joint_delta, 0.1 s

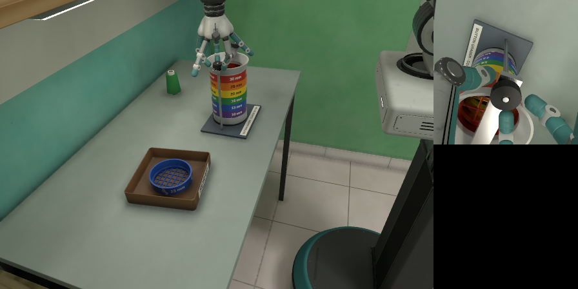R joints 1 29 92 0 58 33, 634 -10 272, 0 0 -100, 83 -56 0, 44, tips 0 -30 147, 112 -37 130, 18 24 146, -17 24 146, -109 -35 132. Torso joints 866. Camera 317 868 671, 29 -74 -61, -95 -32 -6

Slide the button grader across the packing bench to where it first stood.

R500496500500504500506t500496500i500500500m502504500r497503500l496499496
